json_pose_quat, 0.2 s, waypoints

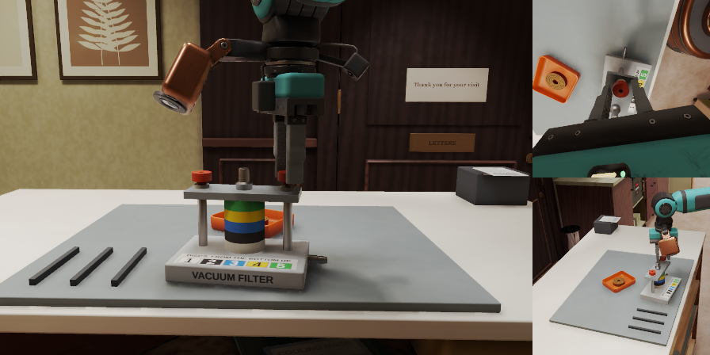R 693 -76 143, 1 0 -100, -98 20 -1, 34. Base. Camera 219 211 231, 87 -47 -17, -47 -88 0
{"arm": {"position": [0.693, -0.076, 0.143], "rotation": [0.003, -0.633, 0.774, -0.002], "gripper": 0.034}, "base": [0.000, 0.000, 0.000]}

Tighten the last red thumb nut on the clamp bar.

{"arm": {"rotation": [0.001, -0.855, 0.518, 0.003]}}
